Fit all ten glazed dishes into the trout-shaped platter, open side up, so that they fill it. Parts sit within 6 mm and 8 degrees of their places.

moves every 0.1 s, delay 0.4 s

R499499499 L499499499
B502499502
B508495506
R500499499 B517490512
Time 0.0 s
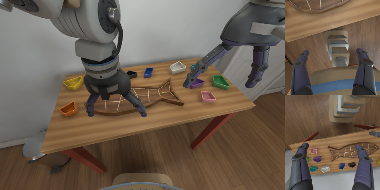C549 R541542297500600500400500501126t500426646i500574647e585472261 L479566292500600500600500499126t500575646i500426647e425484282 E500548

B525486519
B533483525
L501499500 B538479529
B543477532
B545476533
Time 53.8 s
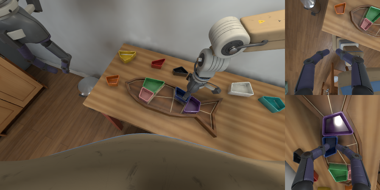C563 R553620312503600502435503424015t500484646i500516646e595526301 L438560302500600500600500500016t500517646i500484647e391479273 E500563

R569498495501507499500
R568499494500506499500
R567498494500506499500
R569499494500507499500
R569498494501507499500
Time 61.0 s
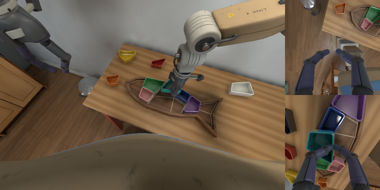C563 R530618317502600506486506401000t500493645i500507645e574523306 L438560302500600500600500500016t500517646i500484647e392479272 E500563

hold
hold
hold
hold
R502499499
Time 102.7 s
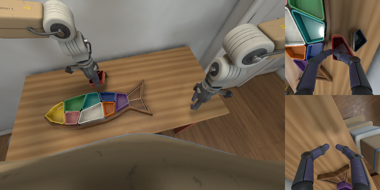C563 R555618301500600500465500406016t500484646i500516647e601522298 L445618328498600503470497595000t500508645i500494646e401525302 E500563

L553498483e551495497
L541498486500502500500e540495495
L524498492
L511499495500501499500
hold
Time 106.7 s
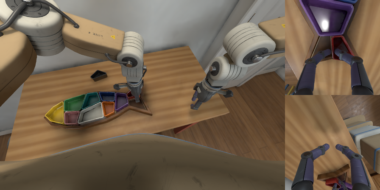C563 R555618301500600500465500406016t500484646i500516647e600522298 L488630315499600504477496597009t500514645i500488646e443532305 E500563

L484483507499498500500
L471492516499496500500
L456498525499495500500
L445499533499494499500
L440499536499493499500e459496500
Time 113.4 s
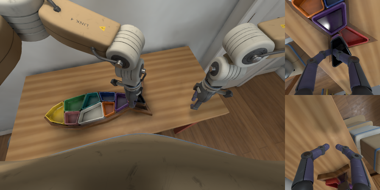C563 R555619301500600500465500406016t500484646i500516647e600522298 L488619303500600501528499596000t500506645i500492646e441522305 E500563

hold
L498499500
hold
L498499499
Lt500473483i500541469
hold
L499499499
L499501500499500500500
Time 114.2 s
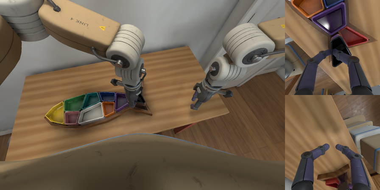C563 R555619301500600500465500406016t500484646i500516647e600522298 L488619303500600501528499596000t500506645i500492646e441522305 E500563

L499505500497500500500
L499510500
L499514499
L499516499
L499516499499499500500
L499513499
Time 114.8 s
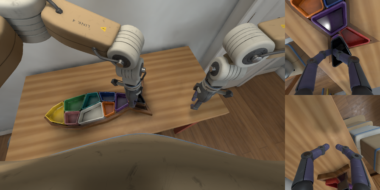C563 R555619301500600500465500406016t500484646i500516647e600522298 L488621303500600498528502596000t500506645i500492646e441525305 E500563

L498510499
L498507499
L499504499t500479488i500533479
Lt500492497i500513495
Lt500501500i500499500
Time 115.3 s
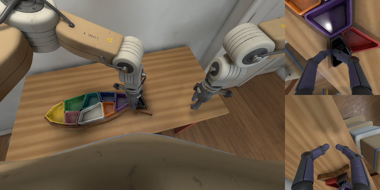C563 R555619301500600500465500406016t500484646i500516647e600522298 L488629303500600497527503596000t500506645i500492646e442530305 E500563

L499499498t500503500i500497500
L499499498t500505500i500495500
Lt500506500i500495500
L499498499t500506500
Lt500503500i500498500
hold
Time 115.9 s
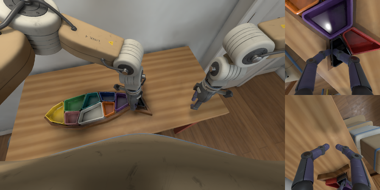C563 R555619301500600500465500406016t500484646i500516647e600522298 L488630304500600497527503596001t500508646i500490646e442531305 E500563

L499498499t500502500i500498500
L499493499
L499485499
L498469499
L495456499t500506500i500493500
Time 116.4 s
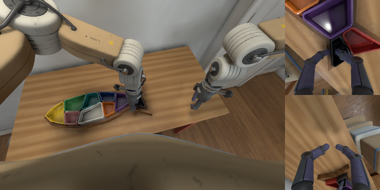C563 R555619301500600500465500406016t500484646i500516647e600522298 L488630304500600497527503596012t500515646i500486646e442531305 E500563

L485453498t500507500
L471460498501500500500
L452474499e453477500
L438486499501500500500e442485497
L434495498e438494494
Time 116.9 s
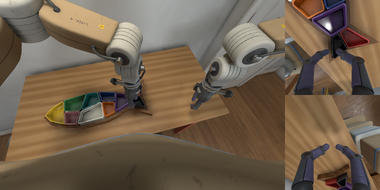C563 R555619301500600500465500406016t500484646i500516647e600522298 L486617304500600497527502596021t500519646i500481646e440524305 E500563

L438498498501501500500e442496489
L449499498e453498488
L463499498
L478499499500500501500
L490500499
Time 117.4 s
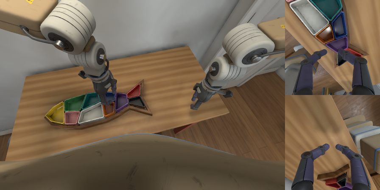C563 R555619301500600500465500406016t500484646i500516647e601522298 L460608303501600500527500596030t500523646i500477646e415514304 E500563

L497499499
hold
hold
L500499499
hold
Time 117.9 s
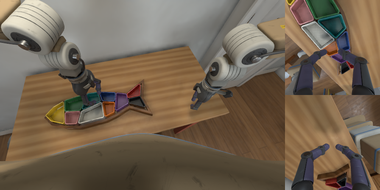C563 R555619301500600500465500406016t500484646i500516647e601522298 L446608303501600500528499596030t500523646i500477646e399513300 E500563

L501499499
hold
hold
hold
hold
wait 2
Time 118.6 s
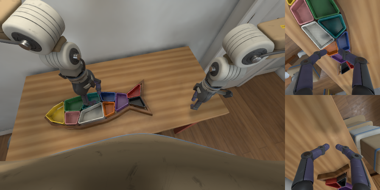C563 R555619301500600500465500406016t500484646i500516647e601522298 L447608304500600500528500596030t500523646i500477646e399513300 E500563

hold
hold
hold
hold
hold
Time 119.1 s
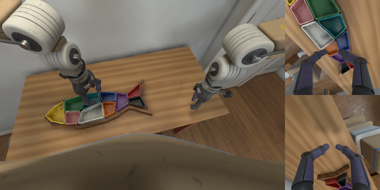C563 R555619301500600500465500406016t500484646i500516647e601522298 L447608304500600500528500596030t500523646i500477646e399513300 E500563

hold
hold
hold
hold
hold
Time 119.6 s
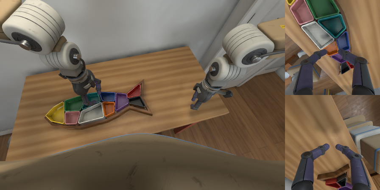C563 R555619301500600500465500406016t500484646i500516647e601522298 L447608304500600500528500596030t500523646i500477646e399513300 E500563

done
